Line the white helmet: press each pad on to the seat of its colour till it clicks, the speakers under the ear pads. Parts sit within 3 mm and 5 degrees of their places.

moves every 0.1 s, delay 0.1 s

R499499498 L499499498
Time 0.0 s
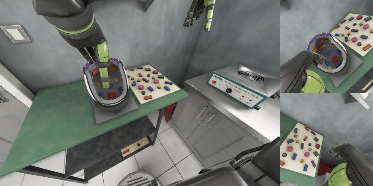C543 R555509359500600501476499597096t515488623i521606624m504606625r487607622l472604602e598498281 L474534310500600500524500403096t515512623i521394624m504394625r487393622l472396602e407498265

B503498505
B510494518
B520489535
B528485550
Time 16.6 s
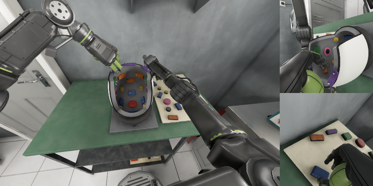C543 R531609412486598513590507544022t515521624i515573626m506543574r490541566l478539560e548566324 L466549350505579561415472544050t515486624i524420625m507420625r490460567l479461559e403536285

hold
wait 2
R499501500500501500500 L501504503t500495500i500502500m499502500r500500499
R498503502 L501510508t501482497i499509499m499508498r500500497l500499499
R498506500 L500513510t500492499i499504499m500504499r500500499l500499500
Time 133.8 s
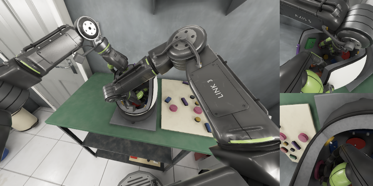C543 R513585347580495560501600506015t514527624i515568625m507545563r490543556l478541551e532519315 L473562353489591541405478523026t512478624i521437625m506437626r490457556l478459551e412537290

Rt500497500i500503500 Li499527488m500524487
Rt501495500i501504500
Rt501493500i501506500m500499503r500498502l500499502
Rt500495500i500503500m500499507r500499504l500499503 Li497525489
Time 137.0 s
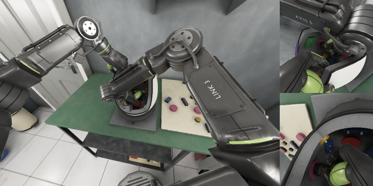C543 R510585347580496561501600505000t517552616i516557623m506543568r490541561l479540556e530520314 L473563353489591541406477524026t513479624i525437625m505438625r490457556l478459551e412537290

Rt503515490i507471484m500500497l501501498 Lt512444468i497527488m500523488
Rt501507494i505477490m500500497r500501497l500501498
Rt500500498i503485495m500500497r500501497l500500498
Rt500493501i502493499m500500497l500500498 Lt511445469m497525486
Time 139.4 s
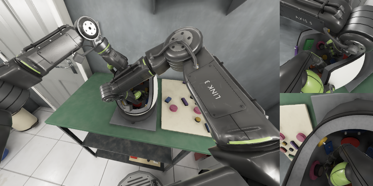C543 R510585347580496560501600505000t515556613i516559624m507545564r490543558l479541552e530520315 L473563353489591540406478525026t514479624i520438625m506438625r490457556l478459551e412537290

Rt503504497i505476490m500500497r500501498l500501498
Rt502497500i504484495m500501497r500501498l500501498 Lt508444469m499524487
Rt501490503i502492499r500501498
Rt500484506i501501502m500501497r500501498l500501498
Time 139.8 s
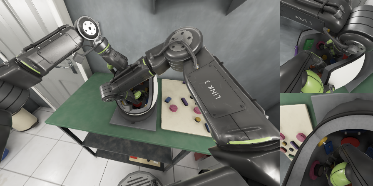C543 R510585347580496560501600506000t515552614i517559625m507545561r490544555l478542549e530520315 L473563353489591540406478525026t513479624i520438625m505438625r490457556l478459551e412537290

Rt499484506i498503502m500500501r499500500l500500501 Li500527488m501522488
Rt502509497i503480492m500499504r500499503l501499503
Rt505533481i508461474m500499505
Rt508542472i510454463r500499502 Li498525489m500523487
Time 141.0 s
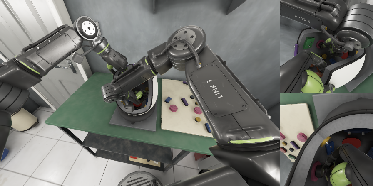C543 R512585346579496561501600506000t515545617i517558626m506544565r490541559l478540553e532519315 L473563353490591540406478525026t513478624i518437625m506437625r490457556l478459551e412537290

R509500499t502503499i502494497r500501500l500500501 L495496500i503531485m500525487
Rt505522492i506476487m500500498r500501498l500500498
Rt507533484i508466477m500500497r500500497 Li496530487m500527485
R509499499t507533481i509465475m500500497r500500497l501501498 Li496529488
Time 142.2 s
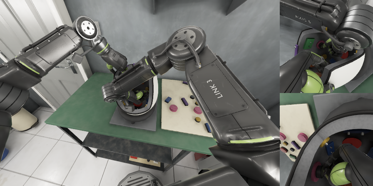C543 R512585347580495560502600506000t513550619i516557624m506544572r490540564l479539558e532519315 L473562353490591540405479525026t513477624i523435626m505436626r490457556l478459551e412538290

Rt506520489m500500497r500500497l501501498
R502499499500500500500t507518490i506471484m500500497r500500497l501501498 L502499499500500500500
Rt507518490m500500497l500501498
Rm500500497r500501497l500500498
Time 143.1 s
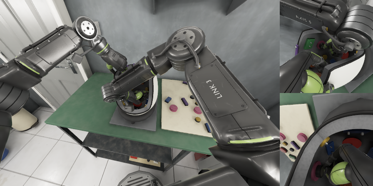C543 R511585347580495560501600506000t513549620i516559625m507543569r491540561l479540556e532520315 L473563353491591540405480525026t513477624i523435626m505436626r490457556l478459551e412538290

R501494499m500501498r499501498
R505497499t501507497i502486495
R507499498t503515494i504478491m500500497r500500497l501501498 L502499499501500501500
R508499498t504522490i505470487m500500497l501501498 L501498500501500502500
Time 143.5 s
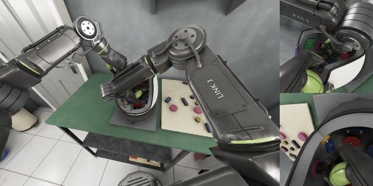C543 R511583347579496561501600506000t514545621i516563626m507544569r490541562l478540556e532519315 L473563353491591540405480525026t513477624i523435626m505436626r490457556l478459551e412538290

R509498498t504524487i506465481m500500497r500501497l501501498 L500497500
R510497498t504524485i506462477m500500497r500501497l500500498 L499497499501500502500
R510497498t505522486m500500497l500500498 L497497499502499503500i497529487m500526486
R510498498t505520488i508465480r500501498l500500498 L496498500
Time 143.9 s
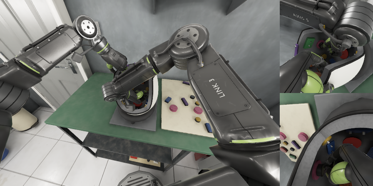C543 R512584346579496561501600506000t514554618i516559625m507544566r490541558l479541553e533518315 L473562353491591540406479526026t513476623i523435626m505436626r490457556l478459551e412537290

Rt505518490i507467482m500501498r500501498l500501498 L496498501
R509499499t504515492i506469485m500501498 Li498531486m501526487
Rt504513493i505472486r500501499
Rt504511495i505474488
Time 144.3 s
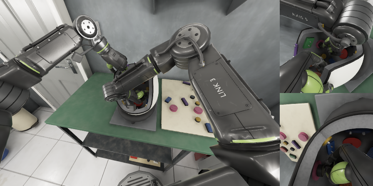C543 R513583346579496561500600506000t514553618i516558625m507545563r490542556l478541551e534518315 L473562353491591540406479526026t513476623i523434626m506435626r490457556l478459551e412537290

Rt504506497i504478491 L498499500i496529487m498528485
R505499500t503505498i503480492 L503501499
R501500500t503504498i503481492 L507502498
R497500500t503506498 L507502498i496528488m500526486
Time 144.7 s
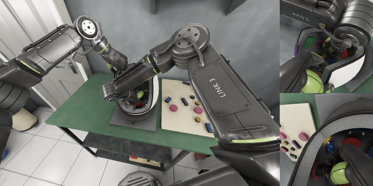C543 R513583346579496561501600506000t514552619i516558625m507545563r490543556l478541551e534518315 L473562354490591541405479524026t513477624i524436626m505436625r490457556l478459551e412538290

R494500500t503506498i504482493 Li496526489m500524488
R493499500
R494499499i503482493
R497499499t500485505i499498500m500499506r500499504l501499504 Li494522491m498525486
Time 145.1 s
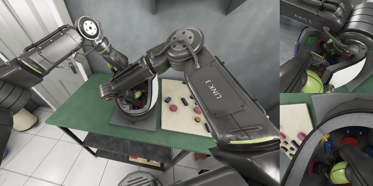C543 R510583347580495560502600506000t515552619i519558625m507545563r490543556l478541551e531520315 L474562354489590541405478524026t513479624i527438625m508438625r490457556l478459551e413537291

Rm500498512r500497510l501498508 Lt508445469i493520492
Ri499499500l501498508 L504501498
Ri499500500r500499506 Li496524490m500524488
hold
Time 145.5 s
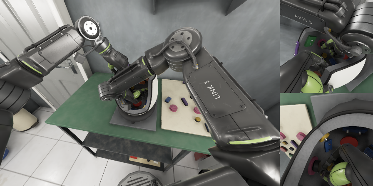C543 R509583347580495560502600506000t515538624i516557625m507543574r490540565l479539559e530520315 L474562354488590541406477524026t510478623i523437625m504437625r490457556l478459551e413537291

L502499499500500500500i497525489m501523488
hold
hold
L502500499t512445469i494523490m502523489
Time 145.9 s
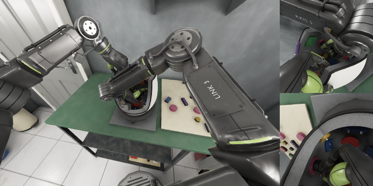C543 R509584347580495560502600506000t515537624i516557625m507543574r490540566l479539560e530520315 L473562354489590541406477524026t510478623i526438625m502437625r490457556l478459551e412537291

hold
R501499498
R502500496 Li498527488m497527485
R503500494
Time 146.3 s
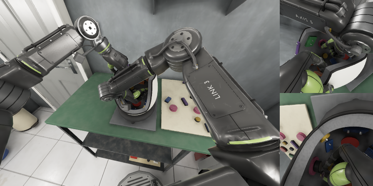C543 R509584347580495560502600506000t515537624i516557625m507543574r490540566l479539560e530520315 L473562354489590541406477524026t512478623i521437625m509437626r490457556l478459551e412537291

R505500495
R507499497 L501500499i495524490m499525487
R507499499 L499500499
R506500499 L498500500t511445469i496525489
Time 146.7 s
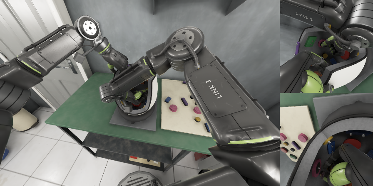C543 R511584345580495560502600506000t515537624i516557625m507543574r490540566l479539560e531520315 L473562354488590541406477524026t511478623i520437625m506437626r490457556l478459551e412537291

R506500498 L497499501i501529486m499526486
R506500498 L496499500500500501500
R505499498 L495499498i495525489m498526485
R505499497 L494499499i496526488m500525486
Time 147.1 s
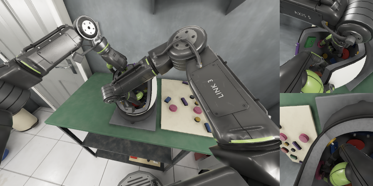C543 R512584345579495561501600506000t514537624i516557625m507543574r490540566l479539560e532519315 L472562354489591541406477525026t514478624i523437626m505437626r490457556l478459551e412538290

Li498528487
R505499498
Rt502501500 Lt507447469i493527489
Rt503501500 Li496529488m502526487
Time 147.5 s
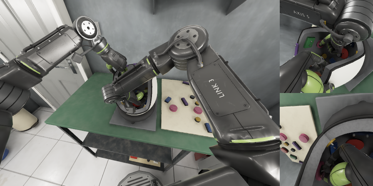C543 R513584345579496561501600506000t513536624i516557625m507543574r490540566l479539560e533519315 L472563354489591541406478525026t514476624i523435626m503435626r490457556l478459551e412538290

R505500499
R507500499t503502500 L497499500i491526489
R508500499t504502500 L498500500i493528488m501526486
R510500499 L499502500
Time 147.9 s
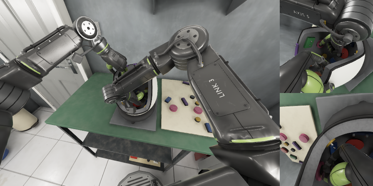C543 R513584345579495561501600506000t513536625i516557625m507543574r490540566l479539560e533519316 L472563354490591541406478525026t514476624i525434626m504435626r490457556l478459551e412538290

R512500499t505503500 L500503500i497531486
R513501498i500501501 L500503500t508448470i503534484m501527486
R514501498t506504499 L501503500
Li499532486m500527486
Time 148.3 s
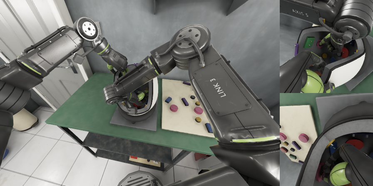C543 R514585344579495562501600506000t512535625i516556625m507543574r490540566l479539560e535519315 L473563354490590542405478525026t516476624i521435626m505435626r490457556l478459551e413538290

Rt507505499 Li498529487
Rt507505499
Rt507504499i500503501 Lt504448469m499528485
R513500499 L501504497
R508500499t508503499i500504501 L505502497
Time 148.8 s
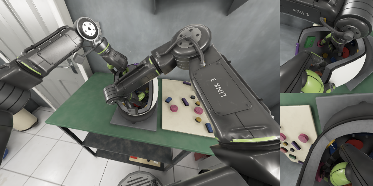C543 R514585344578496562500600506000t514538624i516555625m507543574r490540566l479539560e536519315 L473563354490590542405479524026t516476624i522435625m505435626r490457556l478459551e413538290

R503500500 L508501497499501503500m500527486
R497500501t507501500
R491500501t506500500 Lt504446469i497526489m500524487
R488499500t504499500i500499499 L504503498
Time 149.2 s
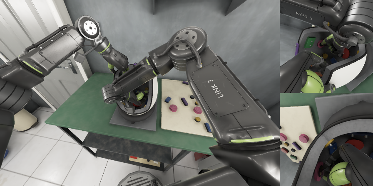C543 R512585345580495560502600506000t520540623i516559626m507543574r490540566l479539560e533520316 L473562354488590541406477524026t516479624i523438625m506438625r490457556l478459551e413538291

R490499500t497497501i500498499 Li495522491
Rt494497501 Li492517493
hold
Li495523490
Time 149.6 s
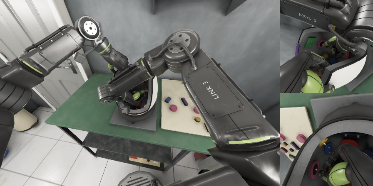C543 R508585345580495560502600506000t517537624i516557625m507543574r490540566l479539560e530521316 L473562354488590541406477524026t514479624i525438625m506438625r490457556l478459551e413538291

hold
hold
Rt499496500i499504500 Li496524490
Rt499495500
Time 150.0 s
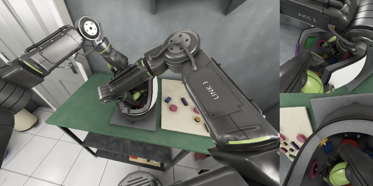C543 R508585345580495560502600506000t515537624i516557625m507543574r490540566l479539560e529521316 L473563354488591541406477524026t513479623i522438625m506438625r490457556l478459551e413538291

Rt500496500 Li499526489
Rt500498500i500502500 Li502529486
R501499499t500497500i499503500 Li501528487
R497498497498500503500t500492500i499509500 Li498525489
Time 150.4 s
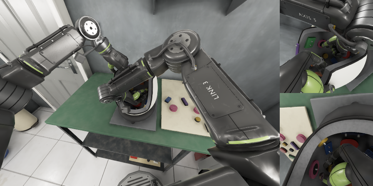C543 R508585345580495560502600506004t515532624i516561625m507543575r490540566l479539560e529521315 L473563354488590541406477524026t514479624i523438625m507438625r490457556l478459551e413538291

R493496495496500507500 Li497522490m498524487
R492493490493501513500i500506500e514491500
R494490485490501519500e526487501 Li495521491
R496486481488501524500 Li493518493m499523487
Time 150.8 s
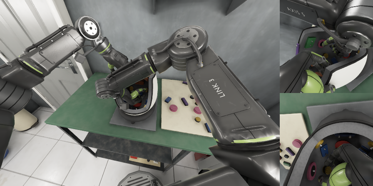C543 R505584342579512560487599497016t515525624i515569625m507543575r490540566l479539560e532519315 L474562354489590541405477523026t515480624i528439625m506439625r490457556l478459551e413538291

R497484478487502528500
R499481477487505529500 Li494521491m500523487
R502478477488507529500 Li495523491m501522488
R506475477489509529500e555498495
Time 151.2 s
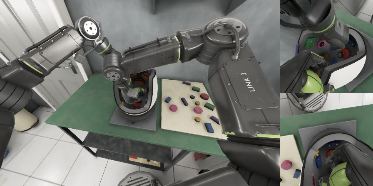C543 R503578333568554550448583481017t515525624i515569625m507543575r490540566l479539560e552515316 L473563354488591541406477524026t512479623i524438625m503438626r490457556l478459551e413538291

R512473477489511528500
R522473480491515524500
R531475486493517519500 Li496524490
R536478492495517515500
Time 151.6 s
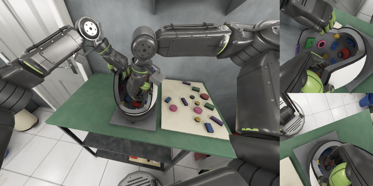C543 R508568323548583530417554485017t515525624i515569625m507543575r490540566l479539560e577515312 L473563354489591540406477524026t512479623i524438625m503438626r490457556l478459551e413538291

R537483497497516511500
R534488501498515508500
R531492503498514506500e531509480
R535494508499517506500
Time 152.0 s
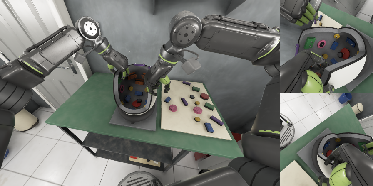C543 R523562322538591516408538504017t515524624i515569625m507543575r490540566l479539560e598521303 L473563354488591541406477524026t513479624i524438625m503438625r490457556l478459551e413538291

R542496512500520508500
R549499518500523510500
R554501523500525511500
R555504526501525511500
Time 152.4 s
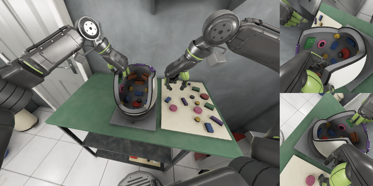C543 R542560328528596505409525534017t515525624i515569625m507543575r490540566l479539560e614530291 L473563354488591540406477524026t512479624i524438625m503438625r490457556l478459551e413538291

R553505527501524512500
R548506525501522511500
R542506521501519510500
R533504517502515508500
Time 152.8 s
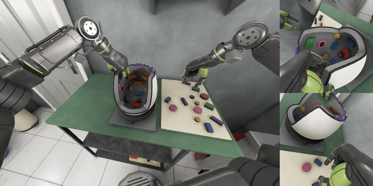C543 R563563339511599499423509564017t515524624i515569625m507543575r490540566l479539560e624543277 L473563354488591541406477524026t512479624i524438625m503438625r490457556l478459551e412538291

R526503513502512506500
R518501509501508505500
R512501506500505503500
R506500503500503501500
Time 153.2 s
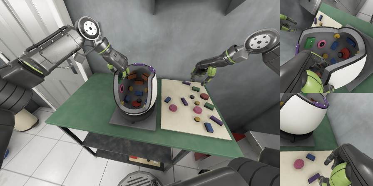C543 R573564345500600499434501575017t515524624i515569625m507543575r490540566l479539560e627548271 L473563354488591541406477524026t512479624i524438625m503438625r490457556l478459551e412538292

hold
R500499499501500500500
hold
Rt500497500i500503500
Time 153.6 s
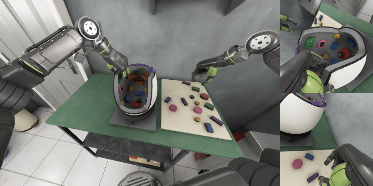C543 R574565345500600500435500576017t515524624i515569625m507543575r490540566l479539560e627549270 L473563354488591540406477524026t512479624i524438625m503438625r490457556l478459551e413538291

R494497499500501501500t500495500i500504500
R486494498500502502500i500504500
R475490496501502503500
R466487494501503504500
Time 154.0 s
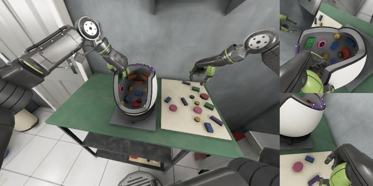C543 R570563345498600500437499578023t515520624i515573625m507543575r490540566l479539560e627548271 L473563354488591540406477524026t512479624i524438625m503438625r490457556l478459551e413538291

R457483493502503506500
R449481491503503507500e492483515
R445481490503502507500e491479516 Li495524489
R445481489504501507500
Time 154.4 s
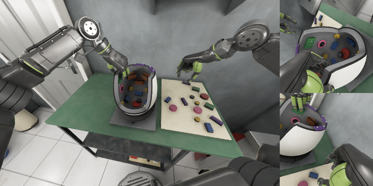C543 R549556342489599504441490580024t515520624i515574625m507543575r490540566l479539560e624543277 L473563354488591540406477524026t513479624i525438625m503438625r490457556l478459551e413538291

R447485489504499506500
R450488488504498505500 Lt508443469i488521491
R454492488503497504500
R458497489502496502500 Li489522490
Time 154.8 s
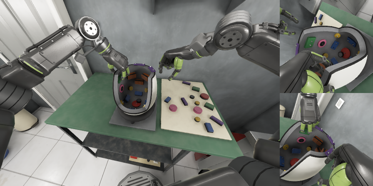C543 R526550338481598509440481578024t515520624i515574625m507543575r490540566l479539560e618534286 L473563354488590541406477523026t512480623i528439625m503439625r490457556l478459551e413538291

R462503490502495499500e479481519 Lt510443469i493525489
R464509492503494496500
R465517495505492492500 Li501526488
R466526499508491487500
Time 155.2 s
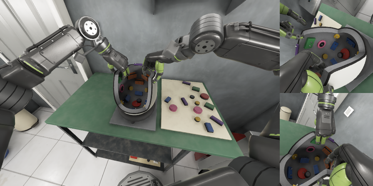C543 R509553334484598512433481572024t515520624i515574625m507543575r490540566l479539560e609525295 L473563354488591540406477525026t511480623i518438625m502439625r490457556l478459551e413538292

R474532503508494483500
R483535505507497482500e464486521
R490535506505500484500
R495534507503503486500
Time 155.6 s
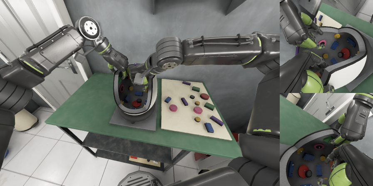C543 R499568336508597521424492565024t515520624i515574625m507543575r490540566l479539560e593519306 L473563354488591541406477524026t512480623i522439625m503439625r490457556l478459551e413538291

R497534508501506488500
R497533510501507489500
R496534512502508490500e465502514
R494535515504509490500e462506515
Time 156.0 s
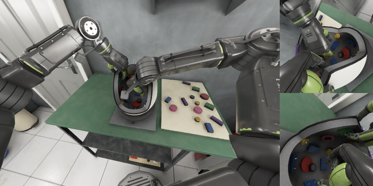C543 R498583341528594521430505572024t515520624i515574625m507543575r490540566l479539560e579519313 L473563354488591541406477524026t512480623i522439625m503439625r490457556l478459551e413538291

R493532516505508492500e463511514
R494529514504507494500e469512511
R497523511503506496500
R501516507502503498500
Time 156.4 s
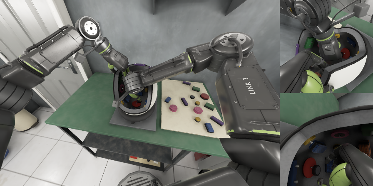C543 R495597348541588522440508580024t515520624i515574625m507543575r490540566l479539560e564523319 L473563354488591541406477524026t512480623i522439625m503439625r490457556l478459551e413538291

R502507503
R502502500501500500500
hold
hold
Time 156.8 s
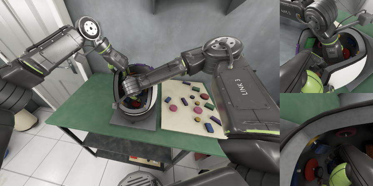C543 R495600350543588523442507581024t515520624i515574625m507543575r490540566l479539560e560525320 L473563354488591541406477524026t512480623i522439625m503439625r490457556l478459551e413538291

hold
hold
R501498499
R500498499
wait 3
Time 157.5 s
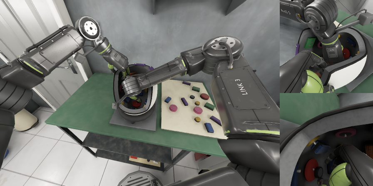C543 R495600350542588523442507581024t515520624i515574625m507543575r490540566l479539560e560525320 L473563354488591541406477524026t512480623i522439625m503439625r490457556l478459551e413538291

R503502500
R504505501499501501500 Lt509443468i498524489
R505506501
R505506501
R505507501
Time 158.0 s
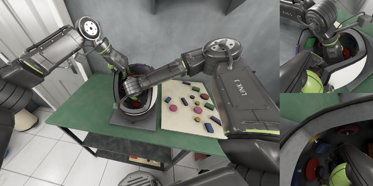C543 R496602350542588521443508581024t515520624i515574625m507543575r490540566l479539560e561526320 L473563354488591541406477524026t512480623i522439625m503439625r490457556l478459551e413538291

R505507501
R504506501
R504505500 Lt508444469
R503503500
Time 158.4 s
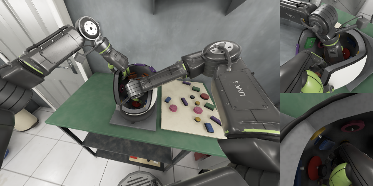C543 R498605351542588521442508581024t515520624i515574625m507543575r490540566l479539560e563528321 L473563354488591541406477524026t512480623i522439625m503439625r490457556l478459551e413538291

hold
Rt501506500i500496500
Rt500506500
Rt500506500i500496500
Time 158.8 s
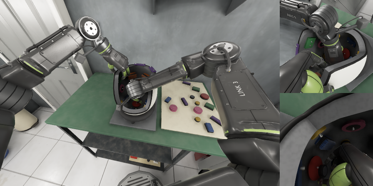C543 R498606351542588522442507581020t515522624i515571625m507543574r490540566l479539560e563529321 L473563354488591541406477524026t512480623i522439625m503439625r490457556l478459551e413538291

Rt500504500i500496500
Rt501509498i501492498m499500499
Rt503530489i504471489m500500497r500500497l500500498
Rt506546476i508456476
Rt506544477i508458477m500500497r500500497l501500497
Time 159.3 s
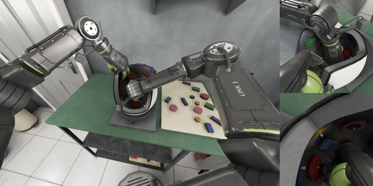C543 R498606351542588522442507581013t515527624i515568625m506543573r490540566l479539559e563529321 L473563354488591541406477524026t512480623i522439625m503439625r490457556l478459551e413538291

Rt505537483i507463483m500500497r500500497l501501497
R501500499t504532487i506467486m500500497r500500497
Rm500500497r500500497l500500498
Rt504530488i505470488m500500497r500500497l500500498
